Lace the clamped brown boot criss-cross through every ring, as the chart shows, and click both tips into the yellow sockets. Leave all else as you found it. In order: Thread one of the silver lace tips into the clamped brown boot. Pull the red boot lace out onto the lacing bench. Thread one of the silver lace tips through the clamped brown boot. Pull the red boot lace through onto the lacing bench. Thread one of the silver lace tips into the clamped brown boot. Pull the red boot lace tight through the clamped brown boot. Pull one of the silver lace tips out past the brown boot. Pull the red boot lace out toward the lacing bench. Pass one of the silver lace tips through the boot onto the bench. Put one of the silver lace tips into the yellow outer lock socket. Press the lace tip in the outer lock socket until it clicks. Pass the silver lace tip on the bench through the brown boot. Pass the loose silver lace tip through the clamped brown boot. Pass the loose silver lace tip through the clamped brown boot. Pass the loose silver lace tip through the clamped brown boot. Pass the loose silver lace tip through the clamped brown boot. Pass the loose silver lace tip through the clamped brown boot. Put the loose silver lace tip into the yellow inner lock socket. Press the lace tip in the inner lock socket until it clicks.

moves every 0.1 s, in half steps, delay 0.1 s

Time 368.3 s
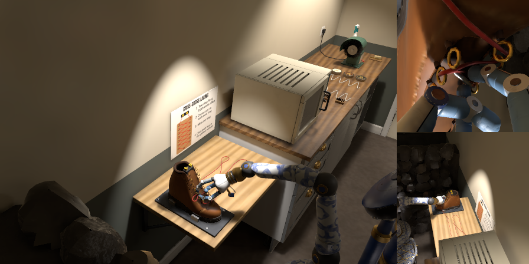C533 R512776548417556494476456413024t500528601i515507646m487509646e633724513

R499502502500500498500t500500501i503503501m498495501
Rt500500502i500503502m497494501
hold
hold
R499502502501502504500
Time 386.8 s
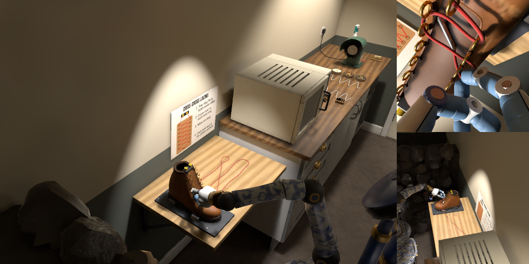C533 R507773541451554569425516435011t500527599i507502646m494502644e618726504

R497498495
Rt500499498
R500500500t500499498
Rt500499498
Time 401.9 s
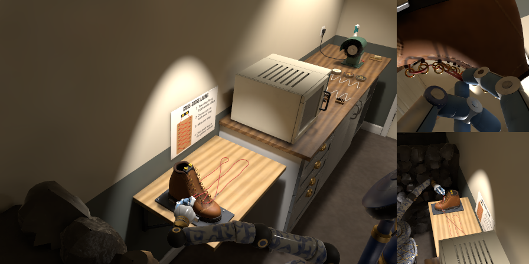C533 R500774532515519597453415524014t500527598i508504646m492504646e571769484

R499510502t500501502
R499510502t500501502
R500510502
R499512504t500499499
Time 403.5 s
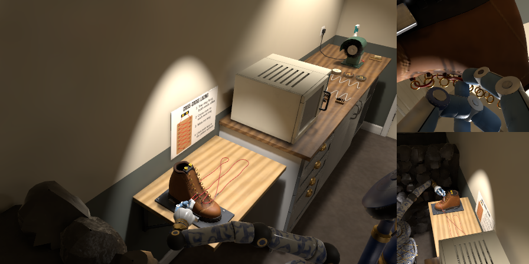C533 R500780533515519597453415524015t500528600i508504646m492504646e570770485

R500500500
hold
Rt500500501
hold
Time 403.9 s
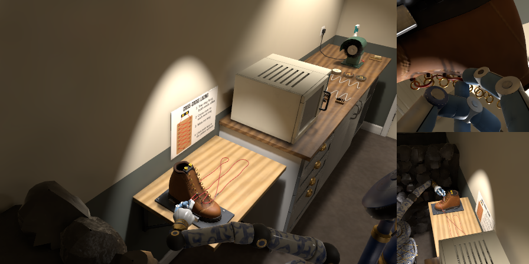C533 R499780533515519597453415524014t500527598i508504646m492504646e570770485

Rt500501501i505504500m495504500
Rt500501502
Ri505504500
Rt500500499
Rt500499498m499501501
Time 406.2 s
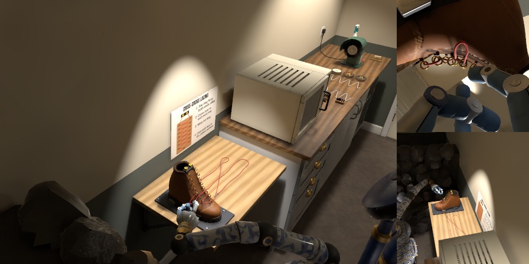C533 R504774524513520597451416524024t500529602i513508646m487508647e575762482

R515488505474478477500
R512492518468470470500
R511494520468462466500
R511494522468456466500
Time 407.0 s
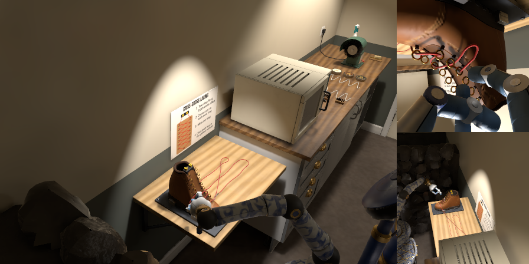C533 R509772528482553583414451513024t500529602i513508646m487508647e599735493

R513496522487440478500
R513494522492438483500
R513494522497438486500
R514496524502436489500
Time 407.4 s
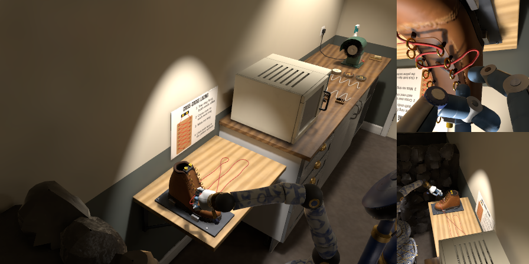C533 R511771532459564566409465477024t500529602i513508646m487508647e617726498

R513498522504436493500
R513498522509436496500
R511500520515436501500
R511498520515442505500
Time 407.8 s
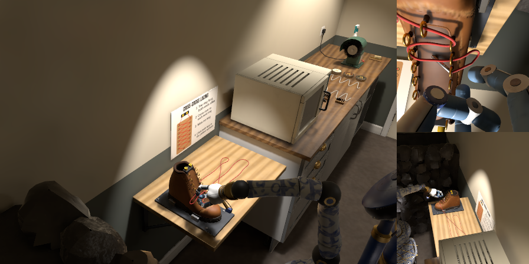C533 R513771536438564545426472438024t500529602i513508646m487508647e632722497

R510496516516452507500
R506498515516462507500
R503502514512472507500
R500506516507482504500
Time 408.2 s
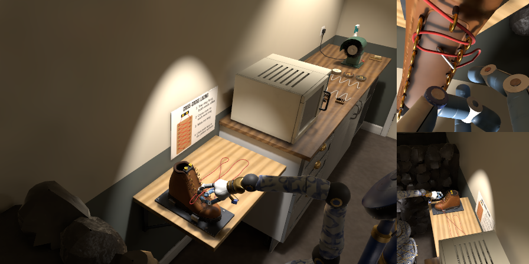C533 R515770539423557528453478414024t500529602i513508646m487508647e638720494

R496508519
R493508516
hold
hold
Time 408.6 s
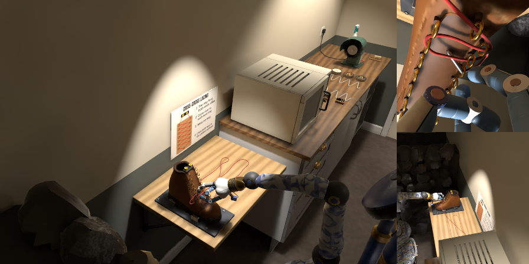C533 R514772543420555523460480410024t500528603i513508646m487508647e637721496

hold
hold
R502502501499494502500
R503504505497488503500
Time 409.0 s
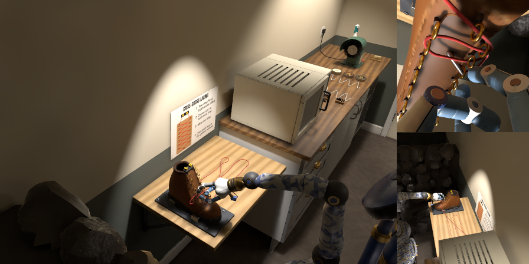C533 R514772543419554523461480410024t500529602i513508646m487508647e637721496

R505506511493478506500
R505508513490470511500
R506506515491470512500
R501504514493476512500
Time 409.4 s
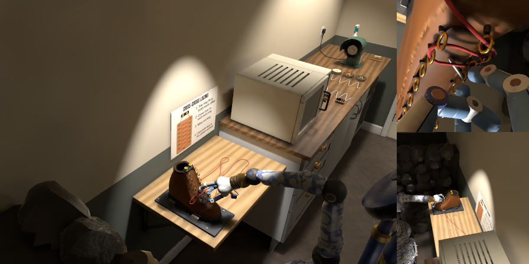C533 R515773545414551507477474406024t500528603i513508646m487508647e637721500

R496506511496486507500
R492508510
hold
hold
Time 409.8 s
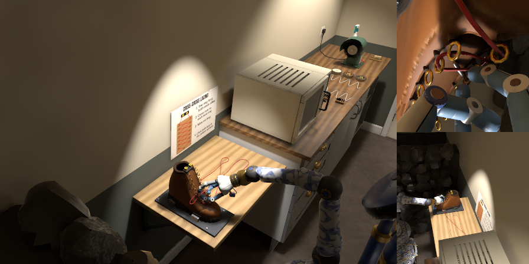C533 R514774547412548498486470405024t500529602i513508646m487508647e635722505

R500500500i500500501
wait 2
R499500502
R499502502500498502500i501501500
R497502505
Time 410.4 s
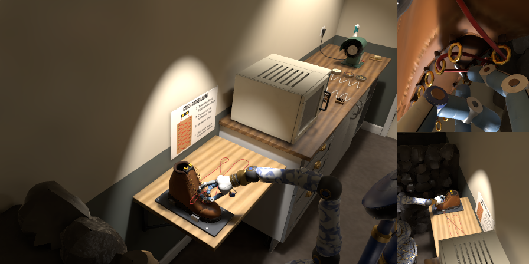C533 R514775547412548498486471405024t500529602i513507647m487508647e635722506

R497502505
R495502503
R497500503i499500500
R497498503
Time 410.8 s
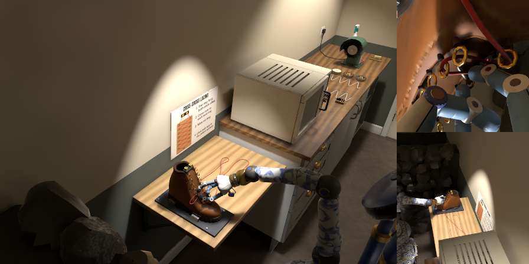C533 R513775548412547498487471405024t500528603i514508647m487508647e634723507

R497498503
hold
R496498501
R496498501
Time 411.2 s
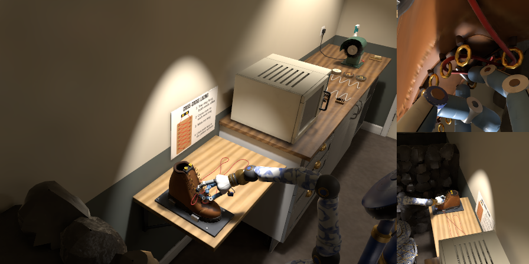C533 R513775548412547498487471405024t500529602i513508647m487508647e633723508

R497500503
hold
R499500502
hold
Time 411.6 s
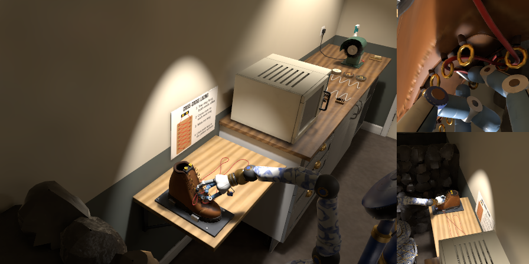C533 R512775549412547498487471405024t500528603i513508647m487508647e633723508

hold
hold
hold
hold
hold
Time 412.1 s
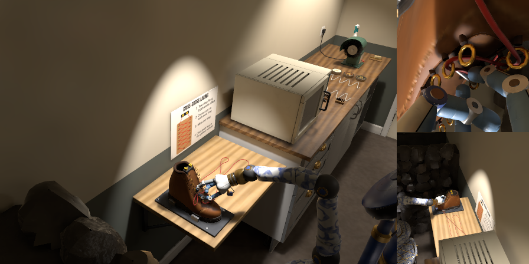C533 R512775549412547498487471405024t500529603i513508647m487508647e633723508

R498500500
hold
hold
hold
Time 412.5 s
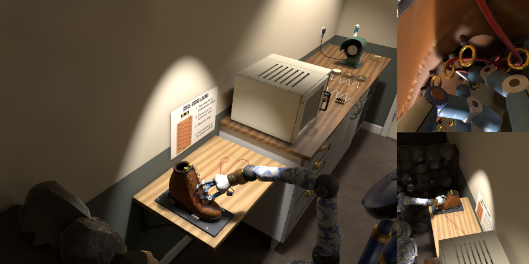C533 R512775549412547498487471405024t500529602i513508647m487508647e633723509

hold
Ri497498500m503498500
hold
hold
hold
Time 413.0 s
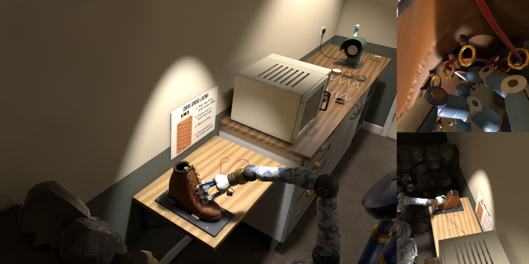C533 R512775549412547498487471405021t500528603i511507647m488507647e633723509

hold
hold
Rt500499498
hold
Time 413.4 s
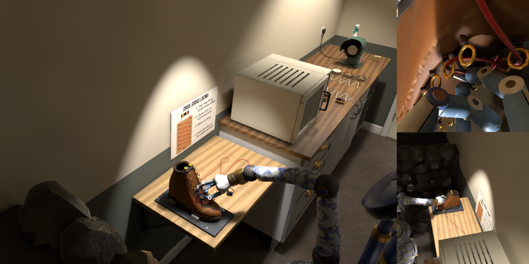C533 R512775549412547498487471405019t500528603i510506647m490506647e633723509

Rt500499498
Rt500500499
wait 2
R498500500t500500501
R498502500t500500502
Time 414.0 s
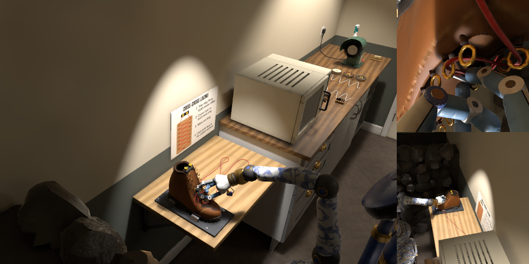C533 R512775549412547498487471405019t500528600i510506647m490506647e633723509

R498502500t500500501
Rt500500498
Rm501499499
hold
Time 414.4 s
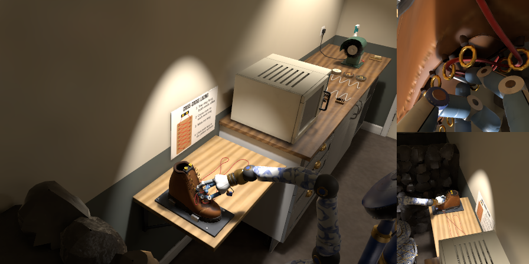C533 R511775549412547498487471405019t500528600i510506647m490506647e633723509

Rt500499499
hold
R500500500500500502500t500500501
R500500500503500503500i500499499
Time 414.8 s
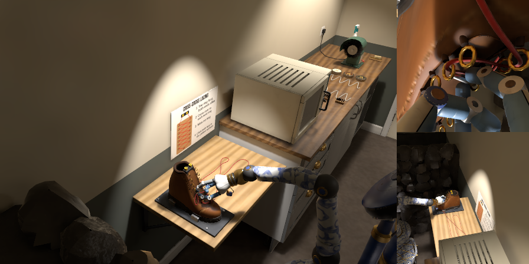C533 R511775549412547498487471405018t500527599i510506647m490506646e633723509

R500500500503502503500
Rt500501502m501499501
hold
Rt500500498i499500500m500500501
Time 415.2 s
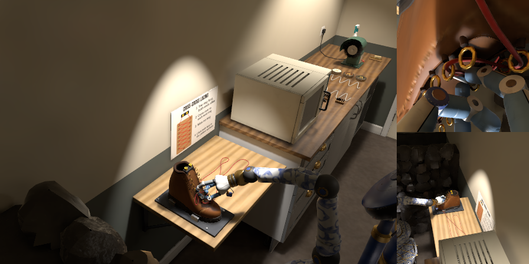C533 R511775549411545499487472405018t500528601i511505646m490505647e633723508

Rt500499498i499501500
Ri499501501m499501500
Rt500499499i498501500m499502499
R498500500500500502500i498501501m498502499
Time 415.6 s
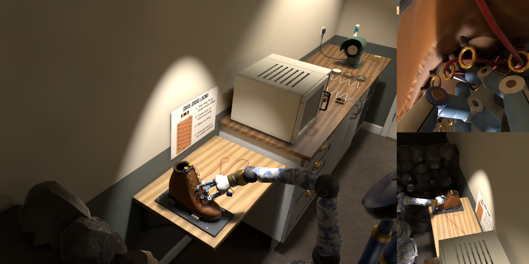C533 R511775549411545499487472405018t500527599i510506647m490506647e633723508

Rt500500501i498500500
R500500500502500501500
R500500500502500501500t500501502i500499499m501499500
hold
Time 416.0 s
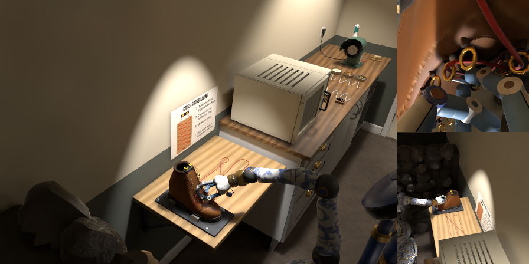C533 R511775549410544499487473405019t500527600i509506647m488507646e633723508

R500498500500500502500
Rt500500498i501500500m502499500
hold
Rt500499498
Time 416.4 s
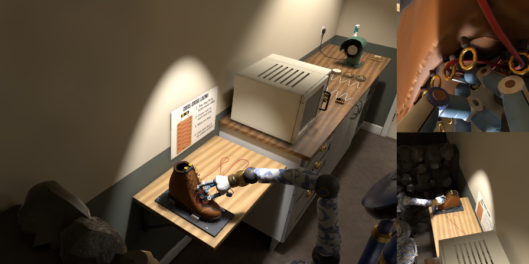C533 R511775549410543499487473405018t500528600i510505647m489506646e633723508

Ri497498500m504498500
Rm505497500
Rt500500501i495498500m505497500
Ri493498499m506497500
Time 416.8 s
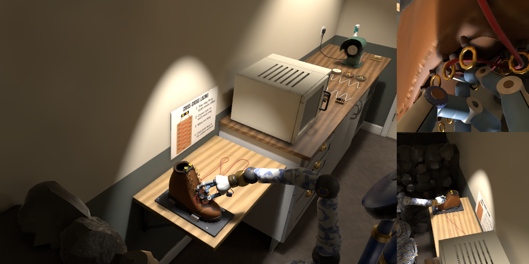C533 R511775549410543499488473405016t500527598i510505647m491505648e633723508

Rt500501502i492498498m507496498
Rt500501502i490498496m509496496
Ri489498495m507498496
Rt500499499i490499495m505500497
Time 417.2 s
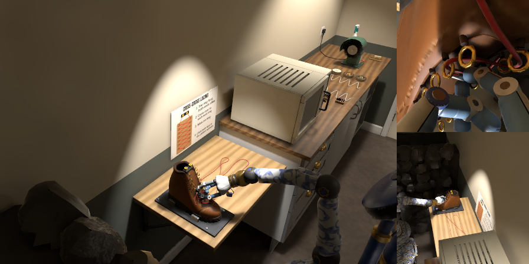C533 R512775549410543499488473405015t500528601i509504648m492504649e634723508

hold
hold
hold
R500500500
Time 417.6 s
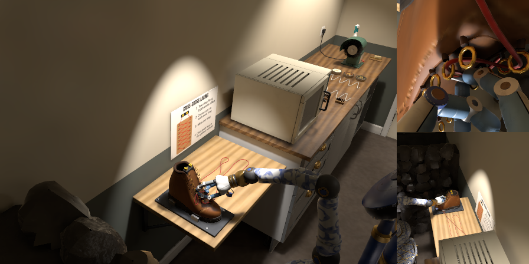C533 R512775549410543499488473405015t500527599i507504647m491505648e633723508

R501498498
R501498498
R503496497t500501501i500500499m504499498
Rt500501502m506499497
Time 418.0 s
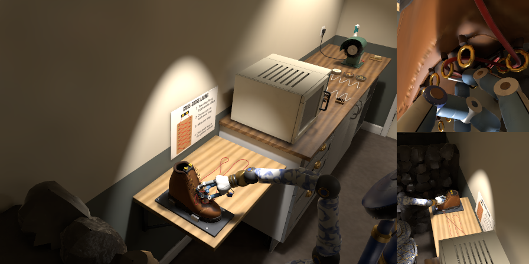C533 R512775548410543499488473405015t500527599i507504647m490505648e634723508

Ri500500498m507499496
Rt500500499i498500498m508499496
Ri495500497m508499495
Rt500499497i492499497m509500495
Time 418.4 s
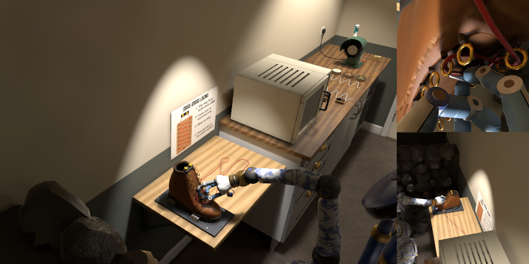C533 R512774548410543500487473405016t500528600i510504647m493504647e634723507

Rt500499499i490499497m509500496
Ri491501499
Rt500500501i491503500m507500499
Ri490503498
